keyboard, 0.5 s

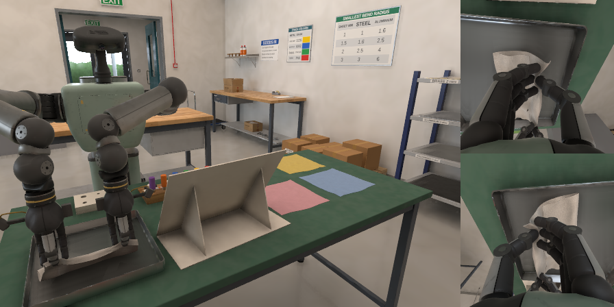R -437 457 593, 6 100 -8, -51 10 86, 0, tips 0 -7 144, 23 4 145, 0 12 147, -23 5 144. L -294 459 676, 5 100 -8, 49 -9 -86, 0, tips 0 6 143, 23 -4 145, 0 -11 147, -23 -4 144. Base. Camera 537, 0 30 95, 100 0 0

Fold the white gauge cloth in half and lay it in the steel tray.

R> d1 r4 s1 k1 x1 L> r5 s1 k1
